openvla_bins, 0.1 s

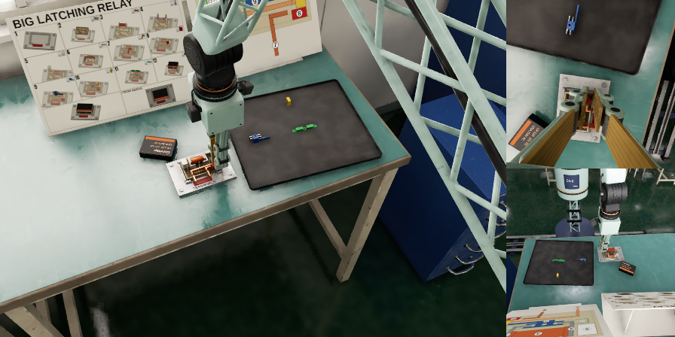R -82 -25 1159, -2 59 81, 40 75 -53, 11. Camera 975, 2 -59 -81

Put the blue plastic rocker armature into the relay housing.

134 119 126 128 129 129 16
